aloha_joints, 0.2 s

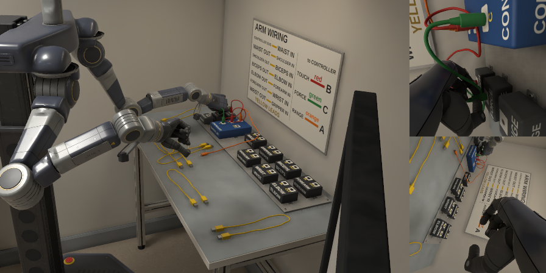R joints 95 58 -84 121 91 -51 -97, 461 -237 1052, 85 0 -53, 0 100 0, 23, tips 16 20 106, 16 74 107, 7 43 74, -10 40 66, -22 39 60. L joints 30 33 -2 60 -10 -33 -50, 615 551 853, 15 76 -63, -98 18 -2, 0, tips 16 -36 106, 18 -57 109, 7 -44 64, -10 -43 57, -22 -41 51. Torso joints 601. Base. Camera 434 -1372 1637, 5 90 -43, 100 -4 3
[0.522, 0.580, -0.042, 1.041, -0.178, -0.580, -0.865, 0.00, 0.016, -0.036, 0.106, 0.018, -0.057, 0.109, 0.007, -0.044, 0.064, -0.010, -0.043, 0.057, -0.022, -0.041, 0.051, 1.666, 1.005, -1.458, 2.120, 1.582, -0.889, -1.686, 0.24, 0.016, 0.020, 0.106, 0.016, 0.074, 0.107, 0.007, 0.043, 0.074, -0.010, 0.040, 0.066, -0.022, 0.039, 0.060, 0.601, 0.000, 0.000, 0.000]

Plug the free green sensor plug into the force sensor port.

[0.520, 0.578, -0.043, 1.058, -0.182, -0.592, -0.864, 0.19, 0.016, -0.023, 0.106, 0.016, -0.073, 0.107, 0.006, -0.045, 0.072, -0.010, -0.041, 0.062, -0.021, -0.039, 0.059, 1.670, 1.004, -1.458, 2.123, 1.584, -0.890, -1.688, 0.25, 0.016, 0.020, 0.106, 0.016, 0.074, 0.108, 0.007, 0.043, 0.074, -0.010, 0.040, 0.066, -0.022, 0.039, 0.060, 0.601, 0.000, 0.000, 0.000]
